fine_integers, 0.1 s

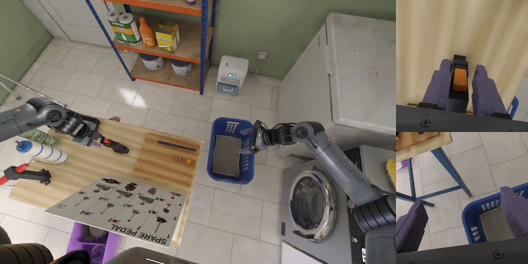R 498 -136 94, -3 65 -76, 99 -8 -11, 94. L 342 525 108, 0 0 -100, 100 0 0, 30. Base. Camera 214 13 845, 35 8 -93, 23 -97 0
49817,-13647,9432,-18901,-16763,-5899,9400,34212,52472,10773,-22214,-22192,-63,2978,0,0,0

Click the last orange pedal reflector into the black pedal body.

49815,-13642,9426,-18901,-16763,-5899,9400,34189,52569,13373,-22214,-22193,-66,2978,-2,2,0
